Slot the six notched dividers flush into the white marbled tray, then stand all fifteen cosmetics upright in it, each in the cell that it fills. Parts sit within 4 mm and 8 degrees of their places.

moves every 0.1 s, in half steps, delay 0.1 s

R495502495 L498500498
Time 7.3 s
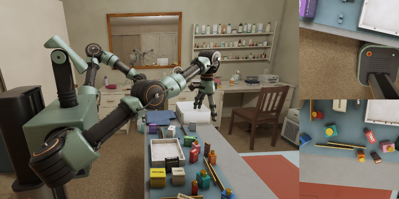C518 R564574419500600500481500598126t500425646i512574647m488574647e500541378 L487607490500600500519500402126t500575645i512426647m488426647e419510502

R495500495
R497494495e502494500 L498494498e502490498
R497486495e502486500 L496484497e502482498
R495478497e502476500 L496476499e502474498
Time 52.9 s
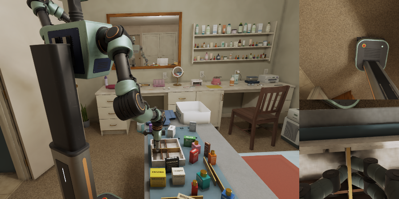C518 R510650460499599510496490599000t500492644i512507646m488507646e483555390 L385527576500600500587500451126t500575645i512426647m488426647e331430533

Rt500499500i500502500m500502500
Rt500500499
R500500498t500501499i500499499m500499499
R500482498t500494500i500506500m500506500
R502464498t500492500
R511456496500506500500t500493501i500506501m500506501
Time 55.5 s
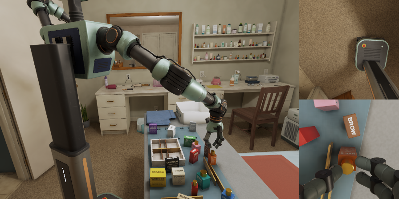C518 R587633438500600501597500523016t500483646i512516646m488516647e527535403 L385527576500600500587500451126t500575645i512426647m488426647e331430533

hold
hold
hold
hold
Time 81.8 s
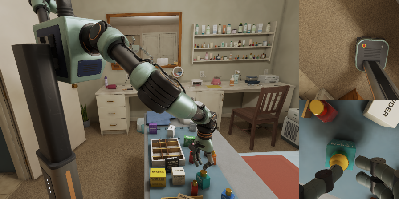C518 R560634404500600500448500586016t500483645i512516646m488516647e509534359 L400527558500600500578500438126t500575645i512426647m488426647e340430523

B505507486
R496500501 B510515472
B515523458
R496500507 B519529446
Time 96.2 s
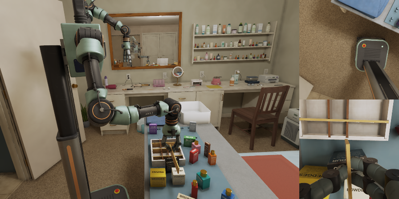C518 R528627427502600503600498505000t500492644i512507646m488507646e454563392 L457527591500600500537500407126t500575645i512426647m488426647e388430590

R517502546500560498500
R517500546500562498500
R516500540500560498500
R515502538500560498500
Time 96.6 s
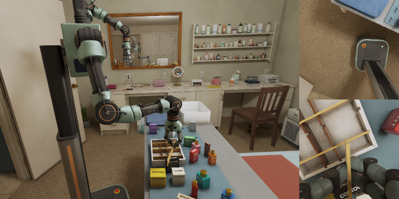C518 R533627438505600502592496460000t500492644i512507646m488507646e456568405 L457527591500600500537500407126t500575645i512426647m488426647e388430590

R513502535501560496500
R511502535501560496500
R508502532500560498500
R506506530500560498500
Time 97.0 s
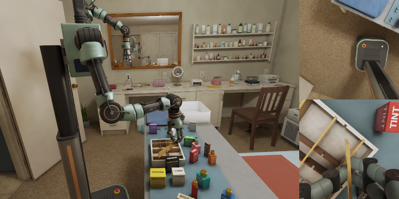C518 R536628445507600500565495424000t500492644i512507646m488507646e457571415 L457527591500600500537500407126t500575645i512426647m488426647e388430590

R505512527498560498500
R501518525498558500500
R499526524500556498500
R498534522500552498500
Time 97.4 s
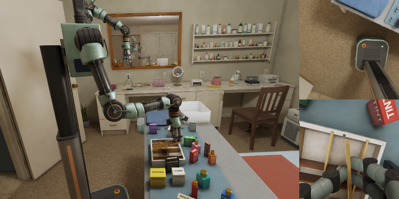C518 R537630451507600496526494404000t500492644i512507646m488507646e458572424 L457527591500600500537500407126t500575645i512426647m488426647e388430590

R497538514498536498500
R498536508498520500500
R498524502500510500500
hold
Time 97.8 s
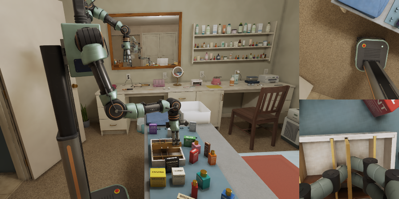C518 R537638454506600494503494400000t500492644i512507646m488507646e459573430 L457527591500600500537500407126t500575645i512426647m488426647e388430590

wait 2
R498502500t500529481m500474484
hold
R500506500498498500500
R498510500494498501500
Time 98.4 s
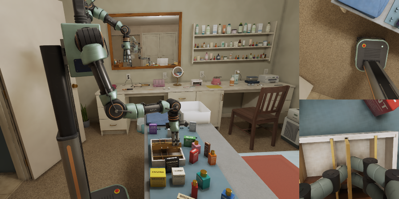C518 R537638454506600494502494400000t500492644i512507646m488506646e459573430 L457527591500600500537500407126t500575645i512426647m488426647e388430590

R498512500
R498512498498500502500
R498514498
R498514498
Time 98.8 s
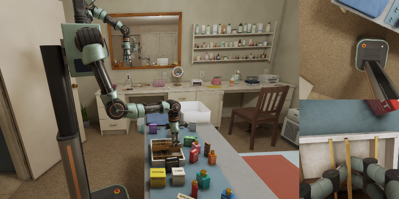C518 R537640454506599491503491400000t500492644i512507646m488506646e459573432 L457527591500600500537500407126t500575645i512426647m488426647e388430590

R498510500
R496506499
R496506499500500502500
R500510498499500506500
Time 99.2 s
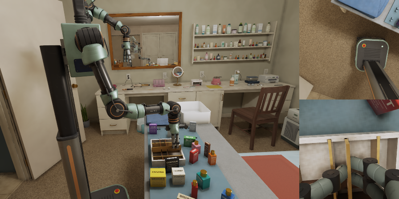C518 R537642454505599491503491400000t500492644i512507646m488506646e459573432 L457527591500600500537500407126t500575645i512426647m488426647e388430590

R500512498500500508500
R502508498
hold
R500504498
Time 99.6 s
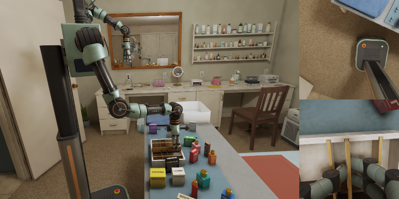C518 R537644454501600491504491400000t500492644i512507646m488506646e462572433 L457527591500600500537500407126t500575645i512426647m488426647e388430590

R498506498
R498510500
R500512500
R500514500
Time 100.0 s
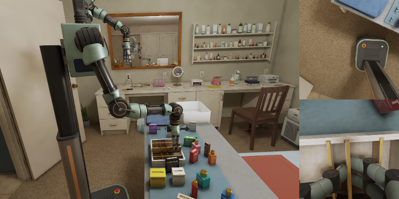C518 R537645454501600491504491400000t500492644i512507646m488506646e463572433 L457527591500600500537500407126t500575645i512426647m488426647e388430590

R500512498500500502500
R498512498
R498510500
R498508500500500502500
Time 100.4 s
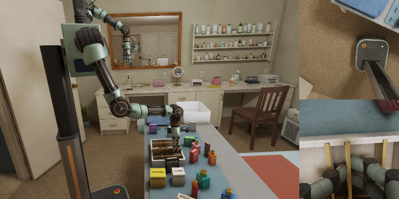C518 R537648454500600491504491401000t500492644i512507646m488506646e464571434 L457527591500600500537500407126t500575645i512426647m488426647e388430590

hold
hold
Rt500528482i500476487m500475485
Rt500514493i500488495m500487494
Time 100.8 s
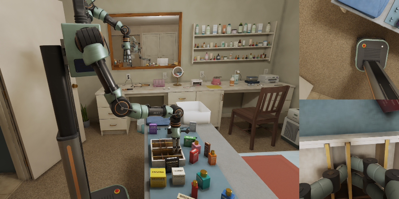C518 R537648454499600490504490401000t500492644i512507646m488506646e464571434 L457527591500600500537500407126t500575645i512426647m488426647e388430590

R500504498t500499500i500500501m500500501
Rt500498500i500501500m500501500
Rt500498500i500502500m500502500
R498500500i500501499m500501499
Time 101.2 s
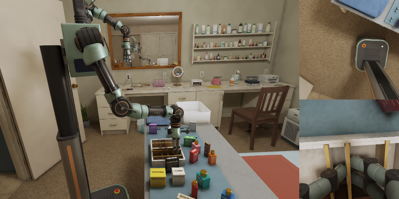C518 R537649454499600490504490401002t500489645i512508647m488508647e465571435 L457527591500600500537500407126t500575645i512426647m488426647e388430590

Ri500501499
R498502500
R498498500t500497500i500504500m500504500
R498480500t500485500i500513500m500513500
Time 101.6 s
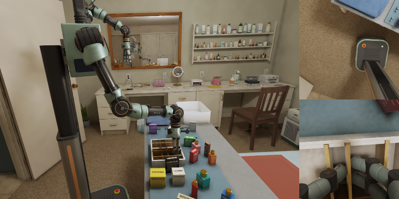C518 R537649454499600490504490401003t500489645i512510646m488509647e465571434 L457527591500600500537500407126t500575645i512426647m488426647e388430590

R501462496502498500500t500479500i500517500m500517500
R517454489502488500500t500486500
R535454481504476501500t500495500
R555464470506462501500
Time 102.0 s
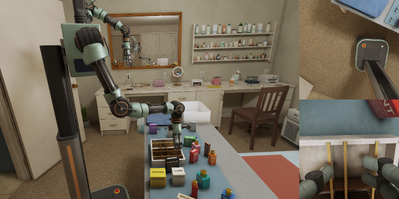C518 R540640453500600492510492401037t500471645i512525646m488525647e464571433 L457527591500600500537500407126t500575645i512426647m488426647e388430590

R567480461508452502500
R574492458510448502500
R572498460508450502500
R558500467506458501500
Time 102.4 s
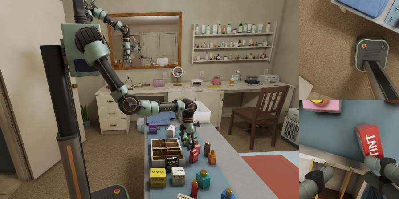C518 R554636445500600497543498410038t500472645i512527646m488527647e476566427 L458527591500600500537500407126t500575645i512426647m488426647e388430590

R539500477506470501500
R517500489502484500500
R505500497
hold
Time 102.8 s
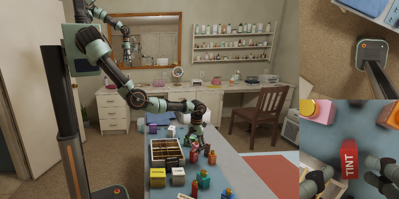C518 R562636441499600500560500420038t500472645i512527646m488527647e485560427 L458527591500600500537500407126t500575645i512426647m488426647e388430590

hold
R498516500
R498530500500502498500t500503500i500497500m500496500
R498536500t500504500i500496500m500495500
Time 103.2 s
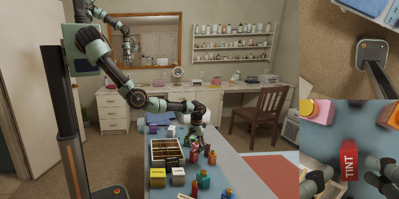C518 R562639441500600500559500419037t500472645i512527646m488526647e486560428 L457527591500600500537500407126t500575645i512426647m488426647e388430590

R498532500m500495500
R498520500t500504500i500496500m500495500
Rt500504500i500496500m500495500
Rt500504500i500496500m500495500
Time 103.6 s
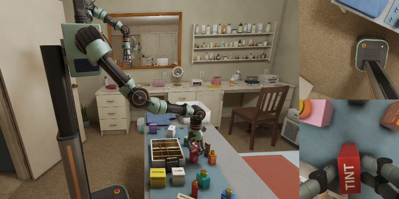C518 R562644441500600500559500419026t500477645i512522646m488520647e487559429 L457527591500600500537500407126t500575645i512426647m488426647e388430590

Rt500504501i500496501m500495500
Rt500499501i500496501m500499500
Ri500496500
Rt500503499i500499499m500497499
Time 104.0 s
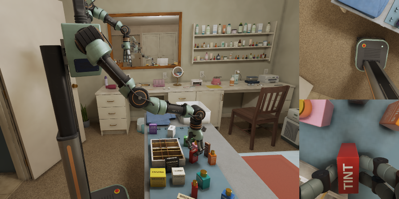C518 R562643441501600500559500419023t500478646i512519647m488518647e487559429 L457527591500600500537500407126t500575645i512426647m488426647e388430590

R498498500t500508497i500498498m500495498
R498482500t500511496i500496498m500493498
R496462497i500494499m500492498
R482446496500506500500i500494498
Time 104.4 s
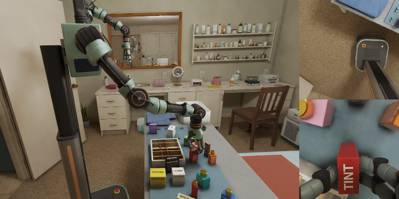C518 R562641441501600500559500419021t500480645i512519646m488517647e486559428 L458527591500600500537500407126t500575645i512426647m488426647e388430590

R462442496500512500500
R438452493500520500500m500492497
R418468491500526500500
R404486492502532500500
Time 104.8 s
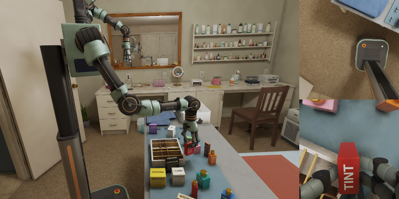C518 R552629440501600500550499413020t500480645i512518646m488517647e477565421 L457527591500600500537500407126t500575645i512426647m488426647e388430590

R396496491502536502500
R396502491500536502500
R395506493500534500500
R400510492500534500500
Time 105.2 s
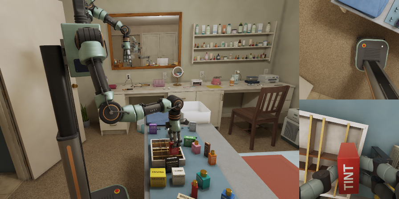C518 R530628439501600500526499403020t500480645i512518646m488517647e458570411 L457527591500600500537500407126t500575645i512426647m488426647e388430590

R406512491502532502500
R426514493502526502500
R452516494500516500500
R476512497500508500500
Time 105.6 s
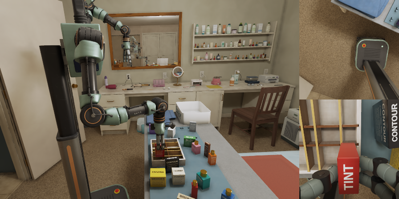C518 R511631438501600500504500400020t500480645i512518646m488517647e439569403 L457527591500600500537500407126t500575645i512426647m488426647e388430590

hold
hold
hold
hold
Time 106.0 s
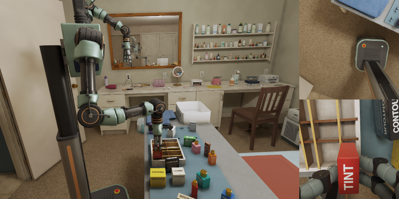C518 R511632438501600500502500400020t500480645i512518646m488517647e439569403 L458527591500600500537500407126t500575645i512426647m488426647e388430590

hold
hold
R498502498
R498504498
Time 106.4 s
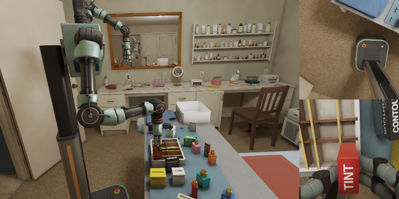C518 R510632438501600500503500400020t500480645i512518646m488517647e439569403 L457527591500600500537500407126t500575645i512426647m488426647e388430590

hold
hold
hold
R498502500498498502500
R500506500497494504500
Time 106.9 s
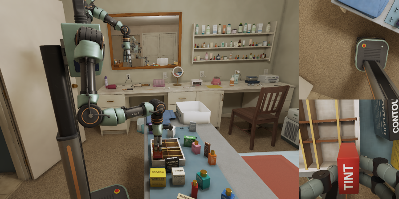C518 R510632437501600500503500400020t500480645i512518646m488517647e439569403 L457527591500600500537500407126t500575645i512426647m488426647e388430590

R502510500497492504500
R500510498
R498512498
R498512498
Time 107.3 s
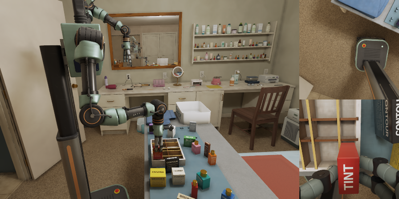C518 R511634437498600498507498400020t500480645i512518646m488517647e440570405 L457527591500600500537500407126t500575645i512426647m488426647e388430590

R498512500
hold
hold
hold
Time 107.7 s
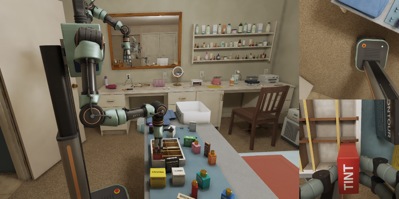C518 R511635437498600498507498400020t500480645i512518646m488517647e439570406 L457527591500600500537500407126t500575645i512426647m488426647e388430590

hold
R498512500
R498524500
R500528500
R500526500500498500500t500506499i500496499m500494498
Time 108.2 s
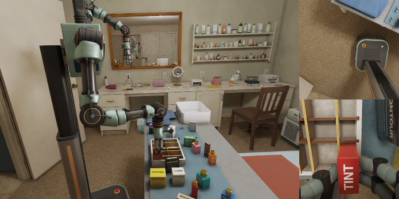C518 R511638437498600498507498400020t500480645i512518646m488517647e439571406 L457527591500600500537500407126t500575645i512426647m488426647e388430590

R498518498t500502500i500499500m500498500
R498508498500500500500t500499500i500501500m500501500
Rt500498499i500502500m500502500
Rt500497500i500503500m500503500
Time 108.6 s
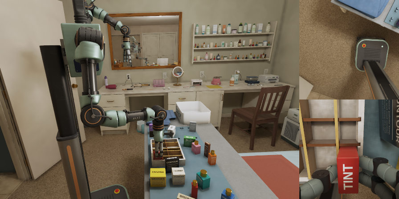C518 R511641437498600498507498400022t500479646i512519646m488518647e439571408 L457527591500600500537500407126t500575645i512426647m488426647e388430590

Rt500497500i500504500m500504500
R498500500m500505500
R498484500
R498468498t500497500i500504500m500505500
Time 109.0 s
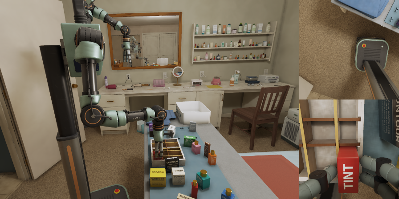C518 R511641437498600498507498400029t500476645i512523646m488522647e439571408 L457527591500600500537500407126t500575645i512426647m488426647e388430590

R498462491t500489500i500512500m500512500
R498464481500502500500t500481500i500519500m500519499
R497472454500504500500
R496484430502506498500
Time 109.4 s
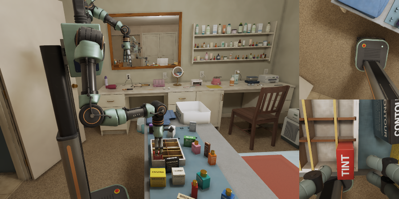C518 R511634436498600498507498400051t500466646i512533647m488533647e440569403 L457527591500600500537500407126t500575645i512426647m488426647e388430590

R494498411502508498500m500504500
R495508405502510498500
R495520407502510498500
R494528419500508498500
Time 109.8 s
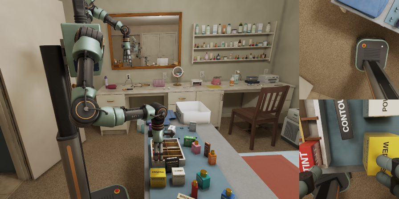C518 R510632416499600499500499400070t500456645i512542646m488543647e442553378 L457527591500600500537500407126t500575645i512426647m488426647e388430590

R495532444500504498500
R496532469500502498500
R498522487
hold
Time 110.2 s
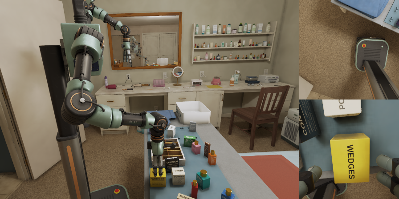C518 R509638406500600500497500400070t500456645i512542646m488543647e442550374 L457527591500600500537500407126t500575645i512426647m488426647e388430590

hold
hold
hold
R498516500
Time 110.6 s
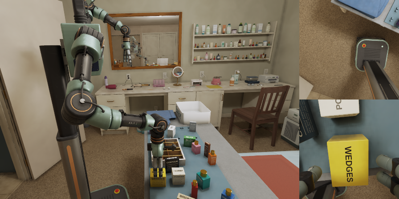C518 R509639405500600500497500400070t500456645i512542646m488543647e442550375 L457527591500600500537500407126t500575645i512426647m488426647e388430590

R498530502t500504500i500496500m500496500
R498536502t500505500i500495500m500495500
R498532502t500505500i500495500m500495500
R498520500500500500500t500505500i500495500m500495500
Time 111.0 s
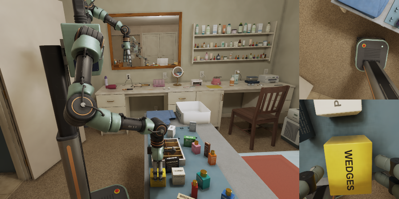C518 R509645405500600500497500400063t500460645i512539646m488540647e441554378 L457527591500600500537500407126t500575645i512426647m488426647e388430590

Rt500505500i500495500m500495500
Rt500505500i500495500m500495500
R498502500t500505500i500495500m500495500
Rt500501500i500499500m500499500
Rt500505499i500497499m500497499
Rt500508498i500495499m500495499
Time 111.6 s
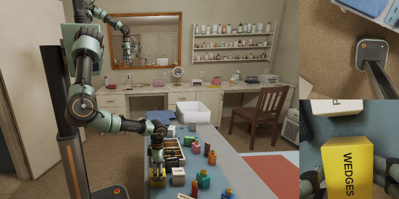C518 R509646405500600500497500400054t500464646i512535647m488535647e441556380 L457527591500600500537500407126t500575645i512426647m488426647e388430590

Rt500510498i500493499m500493499
Ri500493499m500493499
R498498500i500492499m500492499
R498482500
R500458500m500493499
R502430502
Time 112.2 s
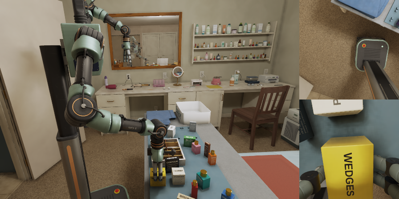C518 R509645405500600500497500400052t500465645i512534646m488534646e441555379 L457527591500600500537500407126t500575645i512426647m488426647e388430590

R503412507
R503418515
R507432526
R516462542
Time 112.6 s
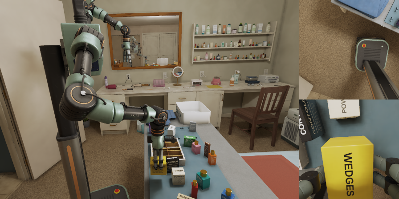C518 R510628407500600500497500400052t500465645i512534646m488534646e446542368 L457527591500600500537500407126t500575645i512426647m488426647e388430590

R522488560500498500500
R531498580
R536500593500498500500
R539502598500496500500
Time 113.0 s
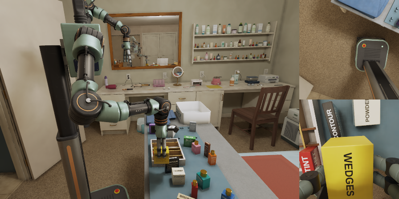C518 R516623422500600500498500400052t500465645i512534646m488534646e448559385 L457527591500600500537500407126t500575645i512426647m488426647e388430590

R539502600
R538504602500498500500
R537506597500498500500
R537512597500496500500
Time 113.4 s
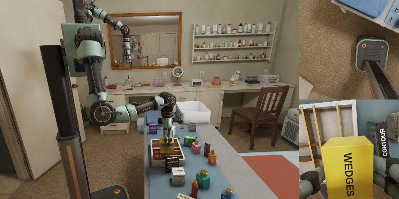C518 R524623441500600500500500400052t500465645i512534646m488534646e452570408 L458527591500600500537500407126t500575645i512426647m488426647e388430590

R536520593500496498500
R535530589
R530536573500498498500
R519540549
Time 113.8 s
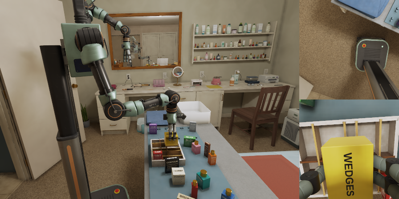C518 R532627461500600500502500400052t500465645i512534646m488534646e458573432 L457527591500600500537500407126t500575645i512426647m488426647e388430590

R509538524
R502524509
hold
hold
